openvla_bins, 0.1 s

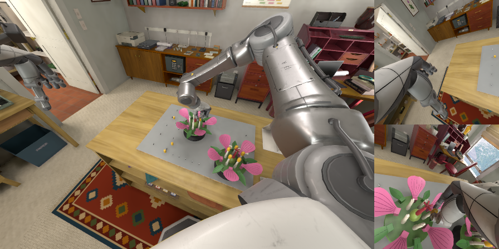R 79 -37 748, -2 70 72, 87 -33 35, 4, tips 16 35 133, 17 62 135, 7 49 68, -11 46 60. L -397 -93 373, 0 68 73, 42 66 -62, 104, tips 9 10 133, 25 -112 135, 6 -113 135, -11 -113 131. Base. Head -25 47. Camera 694, 0 -68 -73

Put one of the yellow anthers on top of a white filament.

128 128 128 128 128 128 8 128 128 128 128 129 128 128 128 128 128 128 128 128 128 128 128 128 128 255 128 128 128 128 128 128 128 128 128 128 128 128 128 128 128 128 128
